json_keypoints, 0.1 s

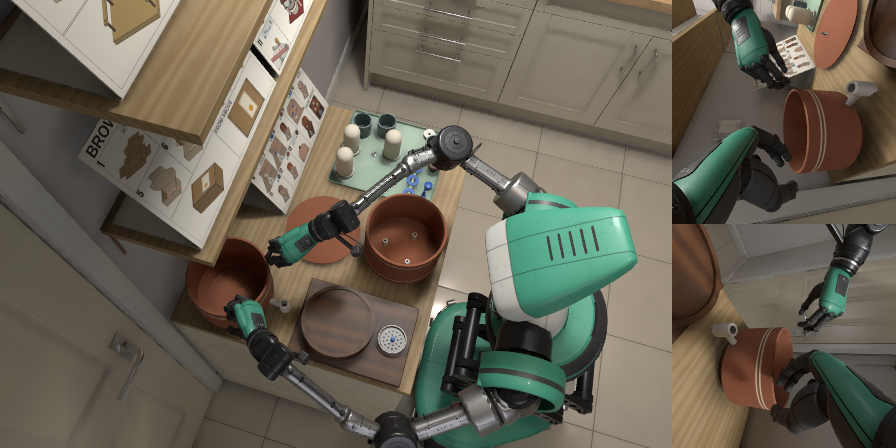R 705 24 179, 69 -16 -71, 32 94 9, 25, tips 14 27 124, 24 67 125, 6 67 125, -10 41 65, -22 39 60. L 748 232 197, 72 7 -69, -22 97 -13, 26, tips 15 -26 124, 24 -67 125, 7 -68 125, -10 -40 66, -21 -39 60. Base. Camera 396 550 1556, 12 -42 -90, -96 -27 0
{"right": {"points": [622.4, 43.0, 264.0, 697.6, 2.7, 176.7, 711.9, 45.2, 181.0], "thumb": [14.4, 26.8, 124.5], "index": [23.9, 66.7, 124.9], "middle": [6.0, 67.1, 125.3], "ring": [-9.7, 40.8, 65.4], "little": [-21.7, 39.3, 59.5]}, "left": {"points": [661.6, 223.1, 279.5, 743.1, 254.1, 193.8, 753.2, 209.5, 199.7], "thumb": [15.2, -26.3, 123.9], "index": [23.8, -67.3, 124.8], "middle": [6.8, -67.6, 124.9], "ring": [-9.9, -40.1, 66.4], "little": [-20.9, -39.2, 59.6]}, "base": [0.0, 0.0, 0.000]}

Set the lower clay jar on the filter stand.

{"right": {"points": [664.5, 30.1, 262.9, 751.7, -5.5, 185.2, 760.1, 38.8, 187.5], "thumb": [14.5, 26.6, 124.5], "ring": [-9.7, 40.8, 65.1], "little": [-21.2, 39.6, 59.6]}, "left": {"points": [686.0, 225.3, 269.2, 776.3, 251.3, 191.2, 780.6, 205.5, 194.5], "thumb": [15.3, -26.0, 124.0], "index": [23.8, -67.5, 124.9], "middle": [6.8, -67.8, 124.9], "ring": [-9.2, -40.2, 66.1], "little": [-21.3, -38.8, 60.0]}, "base": [-0.1, 0.1, 0.000]}
